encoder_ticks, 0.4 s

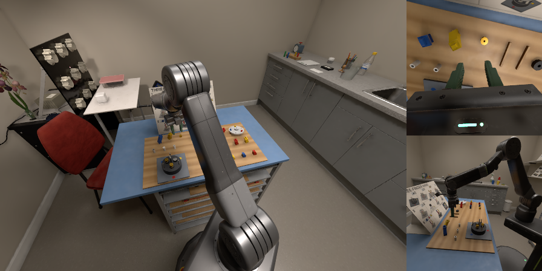R joints -64 52 63 0 66 1, 387 524 93, 0 -1 -100, 89 -46 0, 40. Torso joints 469. Base. Head 31 43. Camera -98 46 675, 62 38 -68, 52 -85 0
1319,2639,2761,2049,2796,2064,40,469,0,0,2048,2406,2536

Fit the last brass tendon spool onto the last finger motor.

1349,2712,2675,2045,2804,2063,40,469,0,0,2048,2405,2536
